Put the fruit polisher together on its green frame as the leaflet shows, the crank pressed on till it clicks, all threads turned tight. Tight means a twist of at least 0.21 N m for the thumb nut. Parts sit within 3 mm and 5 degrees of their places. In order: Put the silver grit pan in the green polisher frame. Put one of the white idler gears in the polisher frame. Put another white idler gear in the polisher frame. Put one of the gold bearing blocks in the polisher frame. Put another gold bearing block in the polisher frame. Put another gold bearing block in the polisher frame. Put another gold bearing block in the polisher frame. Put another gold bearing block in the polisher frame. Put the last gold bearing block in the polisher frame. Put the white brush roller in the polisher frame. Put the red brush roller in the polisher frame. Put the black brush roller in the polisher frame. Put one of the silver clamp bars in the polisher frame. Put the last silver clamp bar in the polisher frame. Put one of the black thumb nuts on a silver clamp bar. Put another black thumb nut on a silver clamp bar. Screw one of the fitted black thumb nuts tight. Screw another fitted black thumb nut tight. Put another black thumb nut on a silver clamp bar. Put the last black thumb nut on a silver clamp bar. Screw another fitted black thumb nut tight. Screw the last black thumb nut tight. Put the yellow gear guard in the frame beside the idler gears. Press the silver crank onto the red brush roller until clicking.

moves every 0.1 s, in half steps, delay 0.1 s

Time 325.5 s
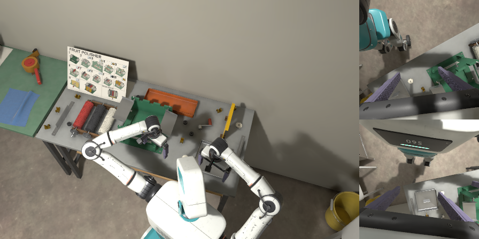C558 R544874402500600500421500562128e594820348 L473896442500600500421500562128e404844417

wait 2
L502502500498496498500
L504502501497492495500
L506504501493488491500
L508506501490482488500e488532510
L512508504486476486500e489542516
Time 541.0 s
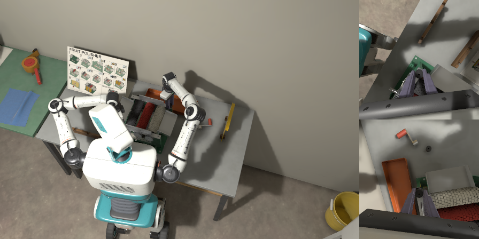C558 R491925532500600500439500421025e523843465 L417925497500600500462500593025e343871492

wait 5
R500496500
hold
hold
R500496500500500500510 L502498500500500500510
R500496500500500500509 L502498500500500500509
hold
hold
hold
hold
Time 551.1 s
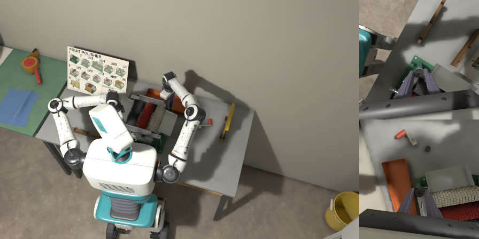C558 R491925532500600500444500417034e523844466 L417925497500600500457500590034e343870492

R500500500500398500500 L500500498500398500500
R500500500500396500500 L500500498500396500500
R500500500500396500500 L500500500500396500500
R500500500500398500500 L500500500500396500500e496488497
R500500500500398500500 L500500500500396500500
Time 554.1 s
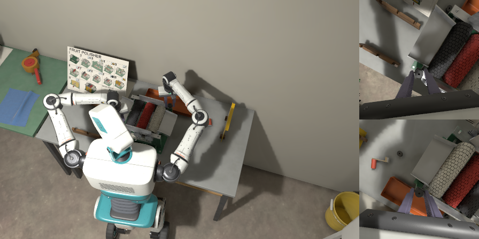C558 R491925532500600500401500488034e531861469 L417925497500600500593500536034e343853487

hold
R500500500500500500500
hold
hold
hold
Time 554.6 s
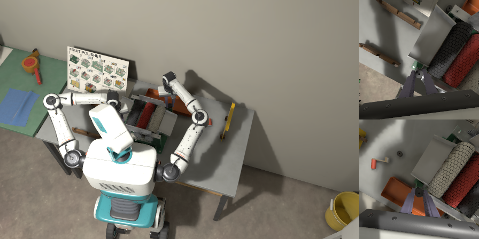C558 R491925532500600500401500488025e531861469 L417925497500600500593500536025e343853487

R500502500500524500500 L500500500500524498500
R500502500500568500500 L500500500500566498500
R500502500500600500500 L500500500500594498500
R500500500500610500500 L500500500500604498500
R500500500500610500500 L500500500500604498500
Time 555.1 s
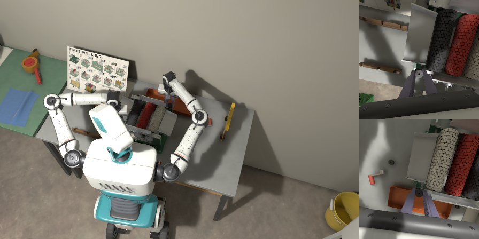C558 R491925532500600500405500532025e531861469 L417925497500600500600500495025e343856488

R500500500500610500500e496486499 L500500500498604498500e497512504
R500500500500610500500 L500500500498604498500
R500500500500610500500 L500500500498604498500
R500500500500610500500 L500500500498604498500
R500500500500610500500 L500500500498604500500
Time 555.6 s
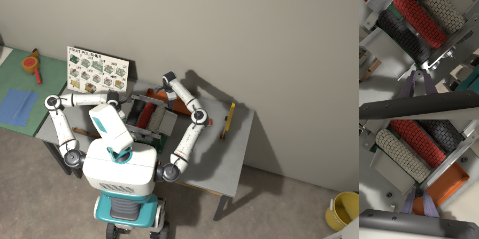C558 R491925532500600500480500598025e531858468 L417925497500600500551500414025e343860489

R500500500500610500500 L500500500498604500500e500510502
R500500500500610500500e492484501 L500500500498606500500
R500500500500610500500 L500500500498606500500
R500500502500610500500 L500500500498604500500
R500500502500610500500 L500500500498604500500
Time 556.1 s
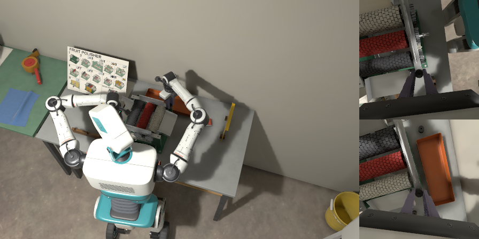C558 R491925532500600500581500559025e530854467 L417925497500600501447501415025e343864490

R500500502500610500500 L500500502498604500500
R500500502500610500500 L500500502498580500500
R500500502500610500500e490482498 L500498502498538500500
R500500502500586500500 L500498502500510502500
R502500502500542500500
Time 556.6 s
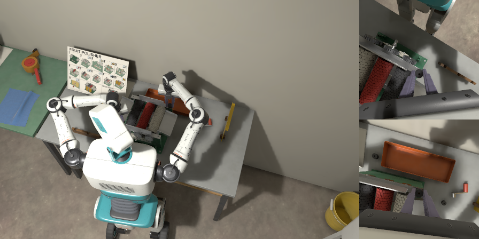C558 R491925532500600500593500462025e528851467 L417925497501600500406501466025e343867491

hold
hold
R502500502500526500500 L500498502500526500500e502492498
R502500502500552500500 L500498502500554500500
R502500502500562500500 L500498502500562500500
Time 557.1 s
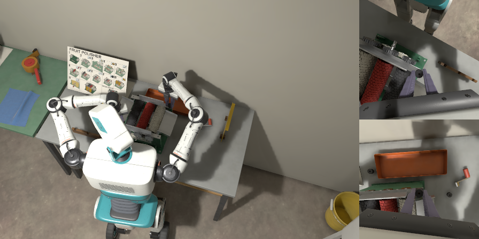C558 R491925532500600500581500441025e527850467 L417925497501600500402501479025e343867491

R502500502500564500500 L500498502500562500500
R502500500500564500500 L500498502500564500500
R502500500500564500500 L502498502500564500500
R502500500500564500500 L502498502500564500500
R502500500500560500500 L502498502500562500500
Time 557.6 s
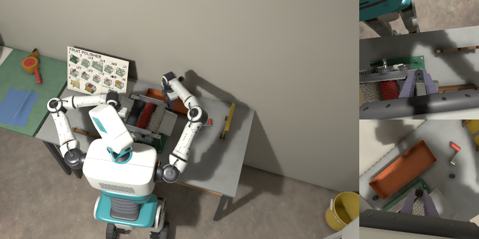C558 R491925532500600500540500408025e527849466 L417925497501600500405501532025e343869491

R502500500500538500500e494488499 L502498502500540500500
R502500500500516500500
hold
hold
R500500500500504498511 L502498502502504500511
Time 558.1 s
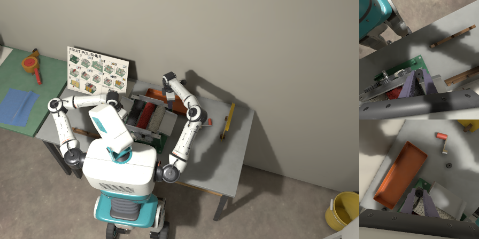C558 R491925532500600500514500401025e526847466 L417925497500600499417501556025e343870492

hold
hold
hold
L500500498500502500500
hold
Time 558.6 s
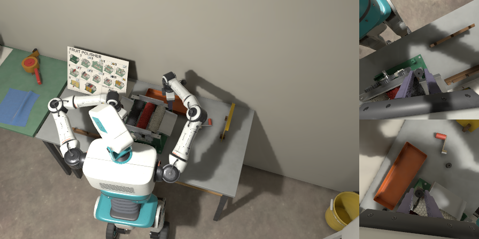C558 R491925532500600500512500401036e526847466 L417924497500600500418500557036e343870492

R500500500500494500500 L500502500500492500500
R500500500500458500500 L500500500500454500500
R500500500498420500500 L500500500500414500500e500488498
R500500500498402500500 L500500500500396500500
R500500500500400502500 L500500500500392500500
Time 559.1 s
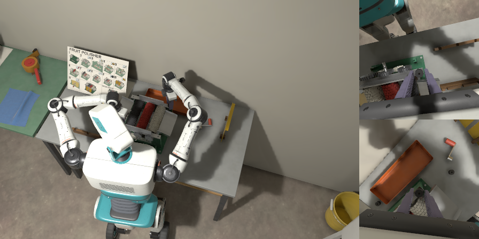C558 R491925532501600500542500409036e526848467 L417925497500600500404500527036e343869491

R500500500500400502500 L500500500500392500500e497482495
R500500500500398500500 L500500500500392500500
R500500500500398500500 L500500500500392500500
R500500500500400500500 L500500500500392500500
R500500500500400500500 L500500500500390500500
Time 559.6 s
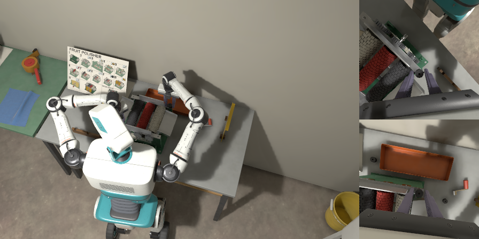C558 R491925532500600500598500482036e528852467 L417925497500600500427500432036e343865491

R500500500500400500500e502506500 L500498500500390500500e497482495
R500500500500400500500 L500500500500392500500
R500500500500400500500 L500500500500392500500
R500500500500398500500 L500500500500392500500
R500500502500406500500 L500498500500400500500e499480494
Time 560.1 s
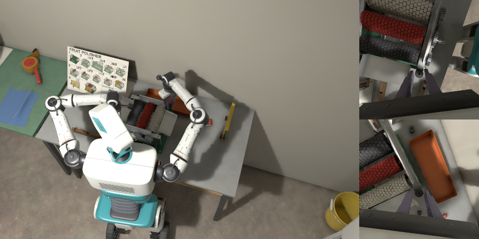C558 R491925532500600500572500569036e530855468 L417925497500600500521500402036e343861490

R500500500498442500500 L500500500500438500500
L500500500500478500500
R500500500500498500500 L500500500500496500500
L500500500
R500496500 L500496500
